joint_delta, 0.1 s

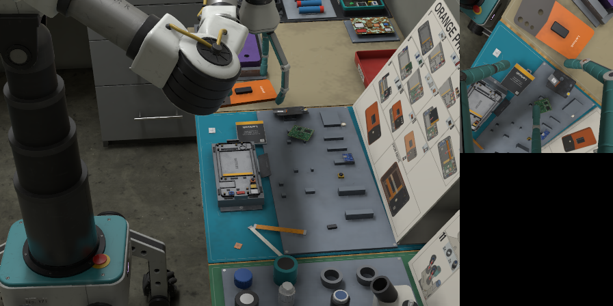R joints 61 27 -81 117 64 -98 75, 457 0 79, 0 0 -100, 98 21 0, 107, tips 0 -58 199, 53 30 200, -53 30 200. Torso joints 389. Base. Camera 343 -1325 958, 3 78 -62, 100 -5 0

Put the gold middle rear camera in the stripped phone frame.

R512535504484512518397479t500512500i489494500m510494500 B500500500
